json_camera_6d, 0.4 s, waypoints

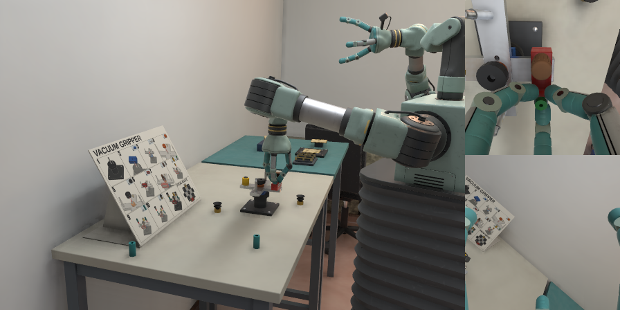R 388 -390 1508, -100 5 7, 5 -35 93, 142, tips 0 -82 147, 71 41 147, -71 41 147. L 143 78 1444, -1 97 23, 98 -4 20, 11, tips 0 12 147, 12 -6 146, -13 -7 147. Base. Camera 538, 1 -97 -24
{"right": {"position": [0.388, -0.390, 1.508], "rotation": [-0.069, -0.934, -0.350, 0.051, -0.354, 0.934], "gripper": 0.142, "thumb": [0.000, -0.082, 0.147], "index": [0.071, 0.041, 0.147], "middle": [-0.071, 0.041, 0.147]}, "left": {"position": [0.143, 0.078, 1.444], "rotation": [-0.205, -0.223, 0.953, 0.979, -0.040, 0.202], "gripper": 0.011, "thumb": [0.000, 0.012, 0.147], "index": [0.012, -0.006, 0.146], "middle": [-0.013, -0.007, 0.147]}, "base": [0.000, 0.000, 0.000]}

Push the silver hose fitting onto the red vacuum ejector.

{"right": {"position": [0.388, -0.390, 1.508], "rotation": [-0.069, -0.934, -0.351, 0.051, -0.355, 0.933], "gripper": 0.142, "thumb": [0.000, -0.082, 0.147], "index": [0.071, 0.041, 0.147], "middle": [-0.071, 0.041, 0.147]}, "left": {"position": [0.143, 0.063, 1.439], "rotation": [-0.205, -0.222, 0.953, 0.979, -0.040, 0.202], "gripper": 0.025, "thumb": [0.000, 0.020, 0.147], "index": [0.017, -0.009, 0.146], "middle": [-0.018, -0.010, 0.147]}, "base": [0.000, 0.000, 0.000]}
